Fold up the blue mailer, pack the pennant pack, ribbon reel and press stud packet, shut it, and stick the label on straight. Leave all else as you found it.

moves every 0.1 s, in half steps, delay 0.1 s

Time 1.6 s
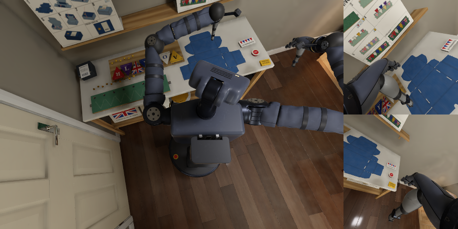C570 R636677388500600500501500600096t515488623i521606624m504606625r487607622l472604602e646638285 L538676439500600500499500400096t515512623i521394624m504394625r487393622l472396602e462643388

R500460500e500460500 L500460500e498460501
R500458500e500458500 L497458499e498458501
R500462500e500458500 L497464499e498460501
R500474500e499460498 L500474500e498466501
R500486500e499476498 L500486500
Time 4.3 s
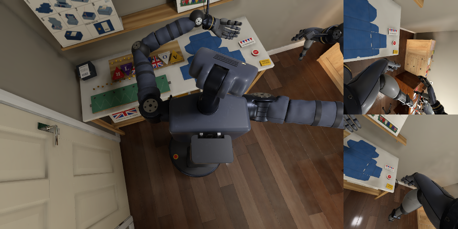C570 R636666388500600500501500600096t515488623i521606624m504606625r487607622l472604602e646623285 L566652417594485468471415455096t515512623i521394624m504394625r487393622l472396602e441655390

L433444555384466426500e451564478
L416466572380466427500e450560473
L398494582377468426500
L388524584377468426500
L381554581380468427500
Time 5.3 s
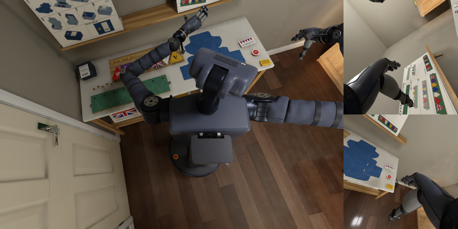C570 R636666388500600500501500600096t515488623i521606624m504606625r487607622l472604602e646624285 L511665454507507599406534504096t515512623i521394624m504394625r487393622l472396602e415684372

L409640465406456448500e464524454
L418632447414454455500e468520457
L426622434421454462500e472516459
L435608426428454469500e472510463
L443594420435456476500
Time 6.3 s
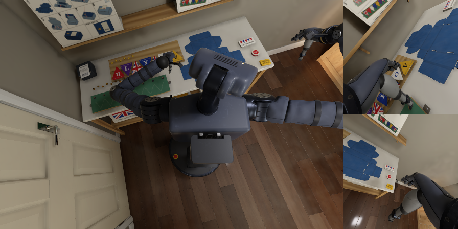C570 R636666388500600500501500600096t515488623i521606624m504606625r487607622l472604602e646624285 L474726418498600509478508403096t515512623i521394624m504394625r487393622l472396602e399692351

L484520462478486500500
L490512475486492500500
L495504489
L498502497498498501500
hold
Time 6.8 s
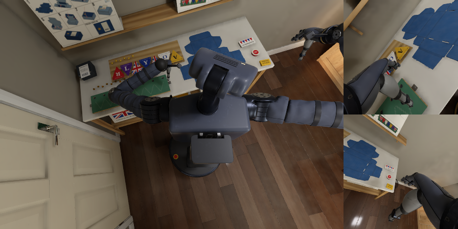C570 R636666388500600500501500600096t515488623i521606624m504606625r487607622l472604602e646624285 L470731409499600492490491401096t515512623i521394624m504394625r487393622l472396602e398692348

hold
hold
R500502500
R498508501498500501500
R495522503496500501500e511516512
R492538510494500502500e516524520
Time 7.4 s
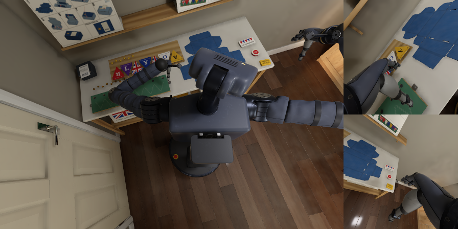C570 R636667388500600499501501600096t515488623i521606624m504606625r487607622l472604602e646624285 L470731408499600491491491401096t515512623i521394624m504394625r487393622l472396602e398692348

R490552514491500501500e520532530
R484566516488498501500e524542539
R476578519487498502500e527552547
R466586521487498502500e526560555
R458592524487498499500e522568565
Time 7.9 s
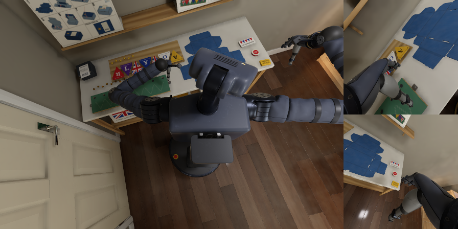C570 R632682392498599490500510600096t515488623i521606624m504606625r487607622l472604602e652634294 L470731409499600491491491401096t515512623i521394624m504394625r487393622l472396602e398692348

R448596526486498497500e520578569
R436596527489496498500e513582576
R427594528492496496500
R417586527497496495500
R409580526499494496500
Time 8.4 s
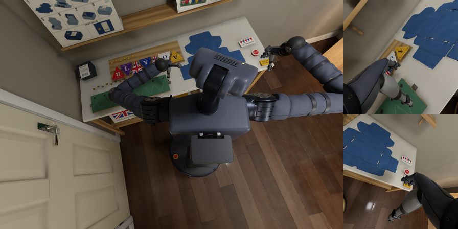C570 R617708398500598479498521598096t515488623i521606624m504606625r487607622l472604602e656656314 L470731409499600491491491401096t515512623i521394624m504394625r487393622l472396602e398692348

R405570524e479580572
R401558522504496499500
R400546520509496499500
R402538516509496499500
R409526512510498500500
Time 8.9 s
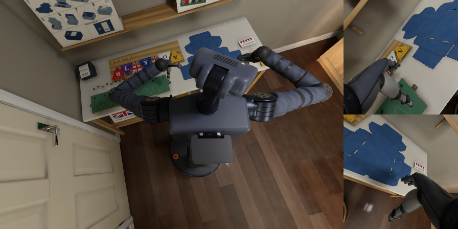C570 R591726405503598481494519598096t515488623i521606624m504606625r487607622l472604602e649678334 L470731409499600491491491401096t515512623i521394624m504394625r487393622l472396602e398692348

R418518508509498503500
R428512505509498503500
R443508505509500503500
R459504504507500503500
R476502500
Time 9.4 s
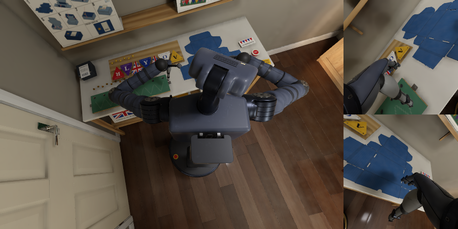C570 R569731408501599490492510599096t515488623i521606624m504606625r487607622l472604602e639691345 L470731409499600491491491401096t515512623i521394624m504394625r487393622l472396602e398692348

hold
hold
hold
hold
B499500496
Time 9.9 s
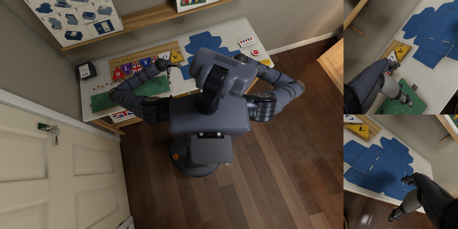C570 R566731408501600491492509599096t515488623i521606624m504606625r487607622l472604602e637693347 L470731409499600491491491401096t515512623i521394624m504394625r487393622l472396602e398692348

B498500489
B495500479
L502498499 B493500470
L503498498 B491500461
B490500453
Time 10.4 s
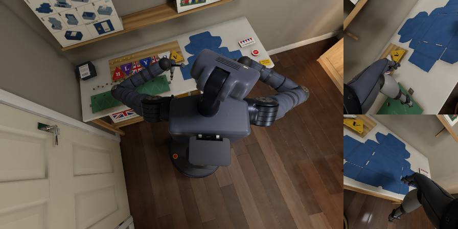C570 R574731402500600491499509600096t515488623i521606624m504606625r487607622l472604602e640693338 L478731409498600491484491402096t515512623i521394624m504394625r487393622l472396602e401692353

R502500499 B488501445
B486501439
L502498499 B485501434
R501498497 L502498499 B484501429
B483501425
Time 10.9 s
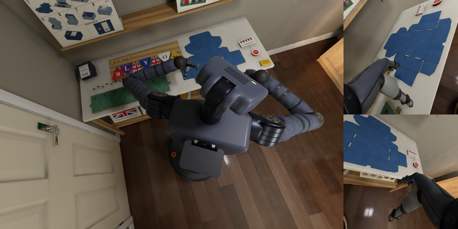C570 R597731379498600491522509597096t515488623i521606624m504606625r487607622l472604602e646693304 L505731408496600492462491408096t515512623i521394624m504394625r487393622l472396602e416692370

B482501422
B482501420
B482501419
B482501419
B482501420
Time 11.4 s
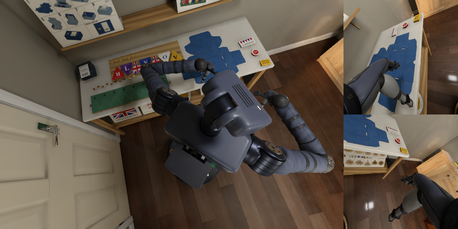C570 R618731341496600492550509586096t515488623i521606624m504606625r487607622l472604602e643693256 L538731397494600494436491423096t515512623i521394624m504394625r487393622l472396602e442692386

B482501423
B483501427
B485501431
B486501437
B487501444
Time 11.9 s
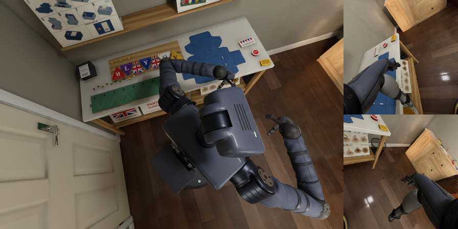C570 R626731302494600494572509569096t515488623i521606624m504606625r487607622l472604602e626693212 L565731378493600495418491444096t515512623i521394624m504394625r487393622l472396602e471692395

B489501452
B491501460
R499500503 L498500501 B492501468
B494500477
B497500487
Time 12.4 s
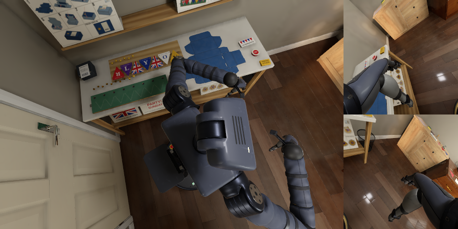C570 R625731280493600495582509557096t515488623i521606624m504606625r487607622l472604602e609693189 L578731364492600497410491458096t515512623i521394624m504394625r487393622l472396602e489692396

R499500503 L498500504 B500500495
B505500498
B514500498
L503502501 B524500496
B532500495
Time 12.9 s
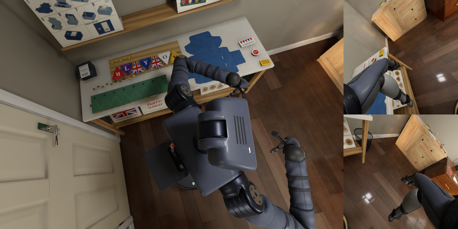C570 R628731279493600495583509555096t515488623i521606624m504606625r487607622l472604602e609693187 L582731364492600497409492460096t515512623i521394624m504394625r487393622l472396602e493692397

B540500493
B548500491
B555500490
B560500490
B563500489
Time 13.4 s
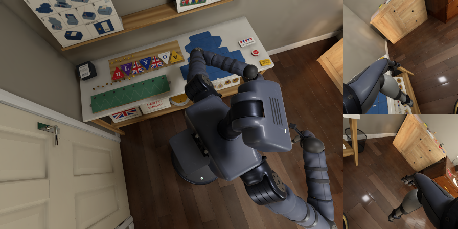C570 R651731288493600495584509553096t515488623i521606624m504606625r487607622l472604602e628693196 L607731374492600497408492462096t515512623i521394624m504394625r487393622l472396602e517692408

B566499488
B568499487
B569499489
B568500490
B565500490
